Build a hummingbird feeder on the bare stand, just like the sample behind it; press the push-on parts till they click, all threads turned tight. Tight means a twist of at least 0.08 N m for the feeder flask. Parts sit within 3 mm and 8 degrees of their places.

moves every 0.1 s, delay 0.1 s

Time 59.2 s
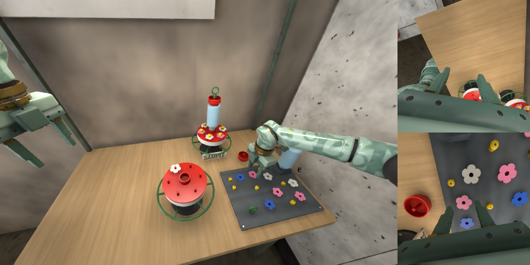C538 R563631342499600498532499405047e609557290 L416562304500600500531500595059e369530253 E500538

R500507499
R499515499
R499517499
R500514499
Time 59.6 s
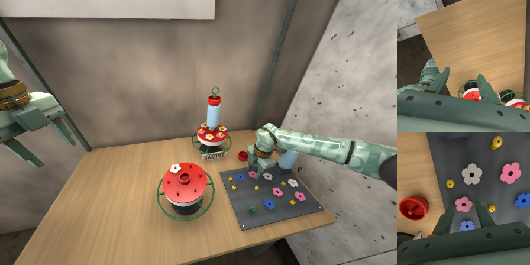C538 R563635342499600498532499405047e609558290 L416562304500600500531500595059e369530253 E500538

R500508500
R500503499
hold
hold
hold
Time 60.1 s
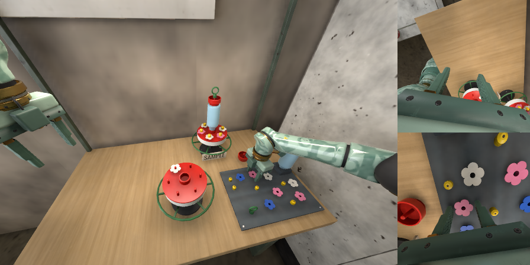C538 R563638342499600498532499405047e608561290 L416562304500600500531499595059e369530253 E500538

R500499500500501500460
R500499500500501500460
R500500500500500501463
R500500499
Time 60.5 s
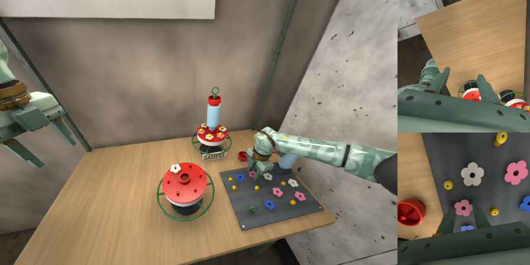C538 R563638342499600498531499405036e608561291 L416562304500600500531500595059e369530253 E500538

R499492499
R495480498
R485470495
R471467490
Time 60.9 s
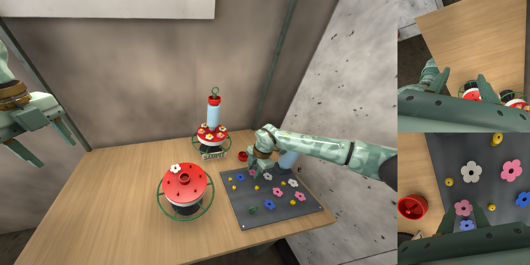C538 R561633341498600499531499405036e609559290 L416562304500600500531500595059e369530253 E500538

R460469487
R454471485500500500500
R452471485e478493515
R452471485
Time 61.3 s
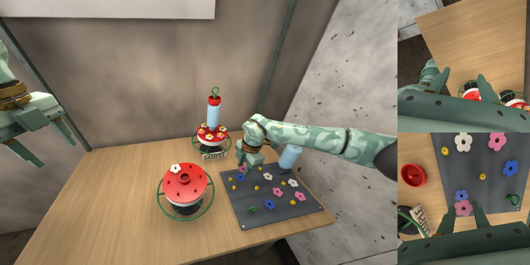C538 R545620336499600499531499405036e604553294 L416562304500600500531500595059e369530253 E500538

R452473484
R451472484
R451472484500500500500
R452472484
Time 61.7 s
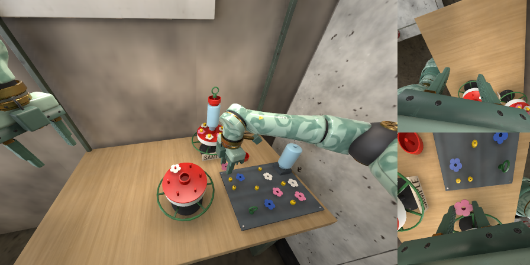C538 R524608329499600499532499405036e593549301 L416562304500600500531500595059e369530253 E500538

R452473484
R451475484
R449479483
R448484483
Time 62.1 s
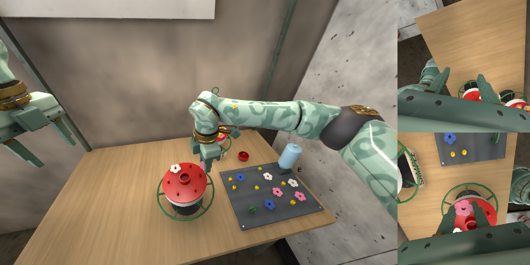C538 R504597322499600498532499405036e576543306 L416562304500600500531500595059e369530253 E500538

R449489484
R453496484e456502500
R462503487
R474511491
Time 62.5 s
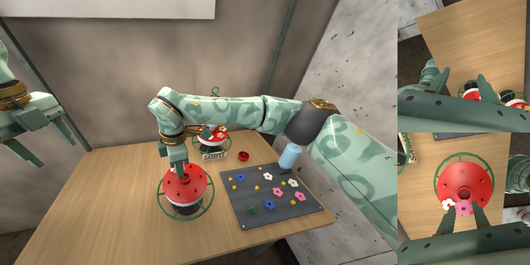C538 R483593315500600498532498405036e557540307 L417562304500600500531500595059e370529253 E500538

R486511496501500501500
R495506498
hold
hold
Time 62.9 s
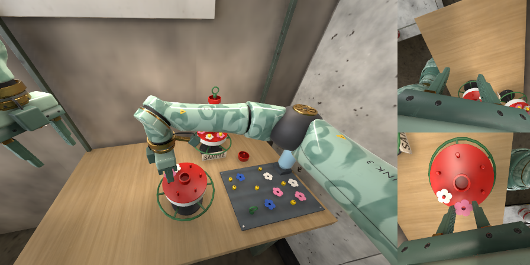C538 R478597313499600499532499405036e550543306 L416562304500600500531500595059e369530253 E500538

hold
R495505498
R491510497
R492511497
R497509499
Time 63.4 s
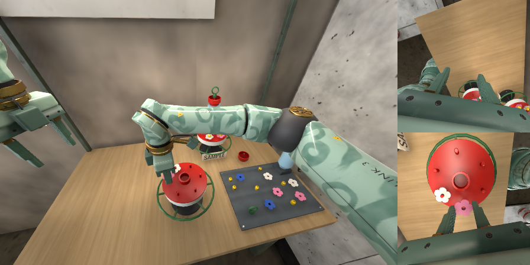C538 R476599313499600499532499405036e548544306 L416562304500600500531500595059e369530253 E500538

R501507500
R502506500
R501506499
R500505499
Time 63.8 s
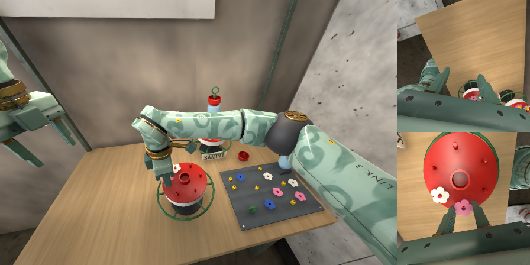C538 R475602313499600499532499405036e547546305 L416562304500600500531500595059e369530253 E500538

R500503500
hold
hold
hold
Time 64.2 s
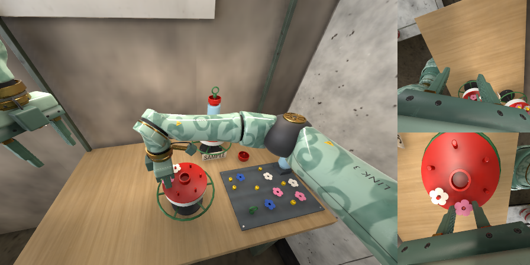C538 R475604313499600499532499405036e547547305 L416562304500600500531500595059e369530253 E500538

R500505499
R500510500
R500508500
R500502500500500500510
R500500500500500500509
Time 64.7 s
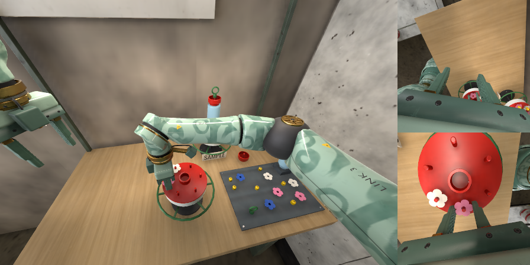C538 R475607313499600499531499405036e547549305 L416562304500600500531500595059e369530253 E500538

hold
hold
R501497499
R504487499
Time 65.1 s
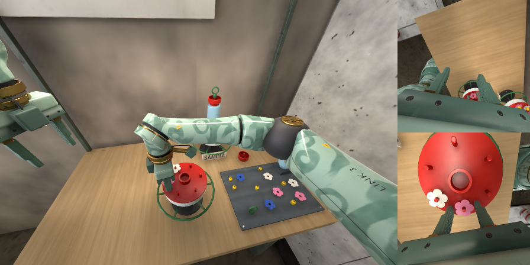C538 R475607313499600499531499405045e547549305 L416562304500600500531500595059e369530253 E500538

R509475500
R523470501
R537472502e536486503
R547476503
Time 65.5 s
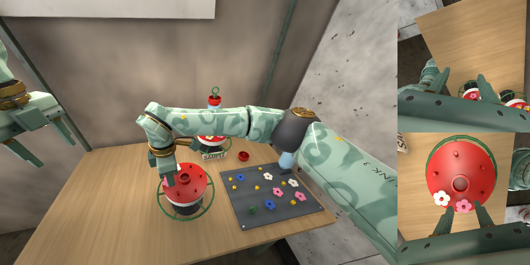C538 R480598313499600499532499405045e552543306 L417562304500600500531499595059e370530253 E500538

R551481503
R554490503
R556499503
R556509503
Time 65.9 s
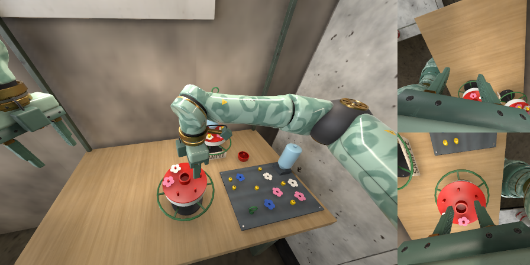C538 R500591315498600499532500405045e572540306 L416563304500600500531499595059e369530253 E500538

R554517503e549512486
R552522503
R552524503
R552523503
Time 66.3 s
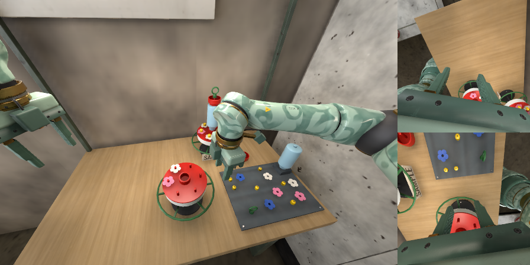C538 R523597316498600499532500405045e594543300 L416562304500600500531499595059e369530253 E500538

R552523503
R551523503499500499500
R551524503
R551523503
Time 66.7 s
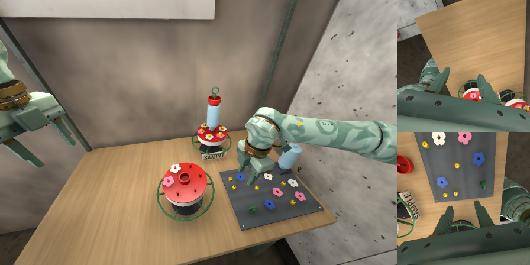C538 R544607318499600499532499405045e611547290 L416562304500600500531499595059e369530253 E500538

R551523502
R550523503
R549524503
R544524503
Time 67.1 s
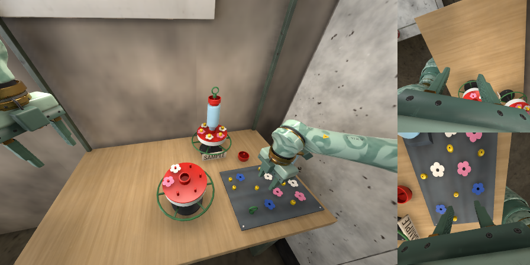C538 R566617320499600498532499405045e623550278 L416562304500600500531499595059e369530253 E500538

R538524502
R525524501
R512522500
R503513500
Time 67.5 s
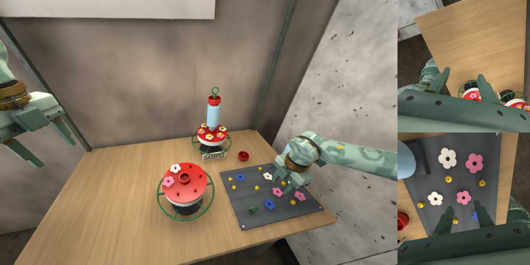C538 R581628321499600499531499405045e628553270 L416562304500600500531499595059e369530253 E500538

R500504500
hold
hold
R500507500
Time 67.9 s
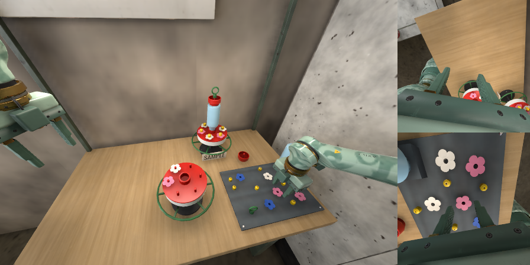C538 R582631321499600499531499405045e628555270 L416562304500600500531499595059e369530253 E500538

R499514500
R499516500
R499513499
R500507499
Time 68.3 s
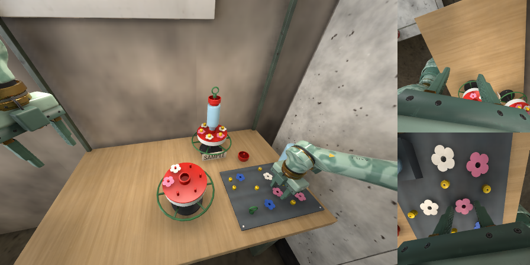C538 R582637321499600499531499405045e627557271 L416562304500600500531500595059e369530253 E500538

hold
hold
R500500500500500500460
R500500500500500500460
R500500499500500500463
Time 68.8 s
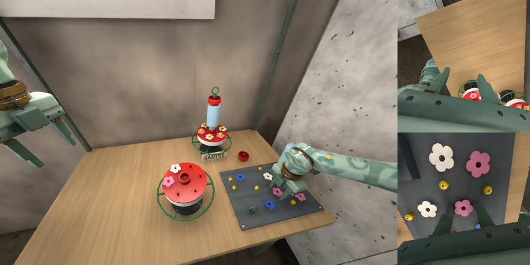C538 R582638321499600499531499405037e627557271 L416562304500600500531499595059e369530253 E500538

hold
R500498500
R497487500
R491476501500499500500
R477471502500498500500
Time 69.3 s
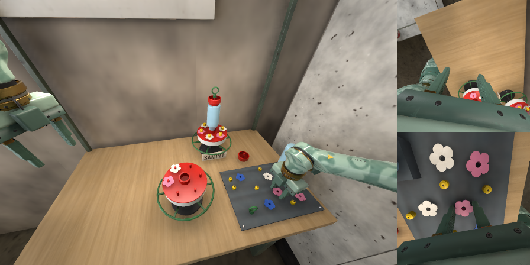C538 R582637321499600499531499405037e627557271 L416562304500600500531500595059e369530253 E500538

R463472504500497500500
R454475506500497500500
R451477506500497500500
R450478505500496501500
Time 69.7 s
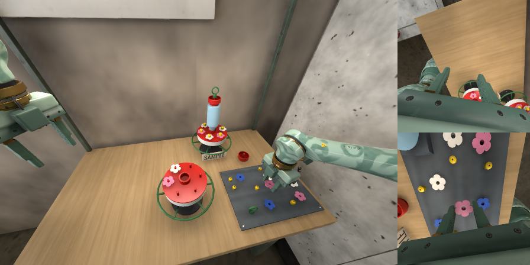C538 R568624323499600499535499406037e622554278 L416562304500600500531500595059e369530253 E500538

R450478505500496501500
R450478506500497500500
R449478506500497500500
R449478506500496500500
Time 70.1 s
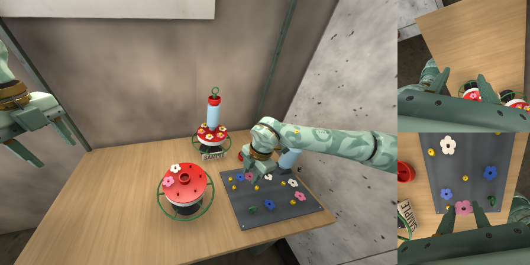C538 R547615325499600499540499408037e610551291 L416562304500600500531500595059e369530254 E500538

R450478505500496501500
R450477505500496501500
R450478505501497500500
R450478505501497500500
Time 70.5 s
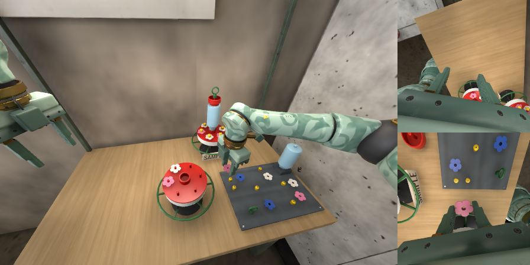C538 R525606327499600498545499411037e592546301 L416562304500600500531500595059e369530253 E500538

R451479505501496501500
R454482505500496501500
R460485504
R471494503501498500500
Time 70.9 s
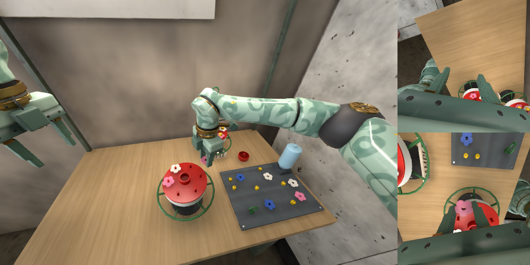C538 R505597329499600498549499413035e573541306 L416562304500600500531500595059e369530253 E500538

R481502502
R491505501
hold
R500500500
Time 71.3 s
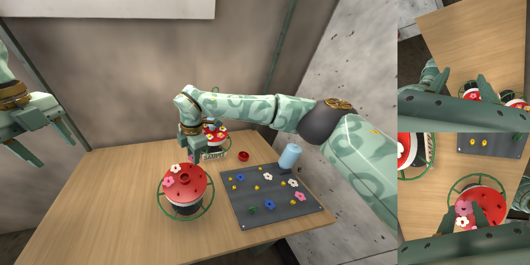C538 R496597330499600499551499414035e564540307 L416562304500600500531500595059e370530253 E500538

hold
R499500499
R495505497500499500500
R492510495500498500500e495510500
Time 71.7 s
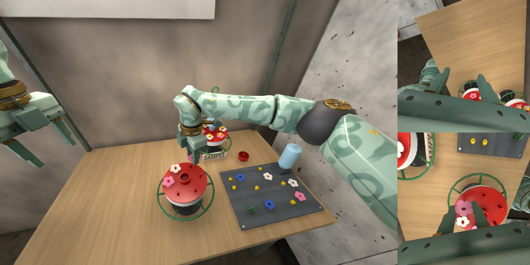C538 R495597330499600499551500414035e564540307 L416562304500600500531500595059e369530253 E500538

R493510496
R497508498500499501500
R500507499
R502507501
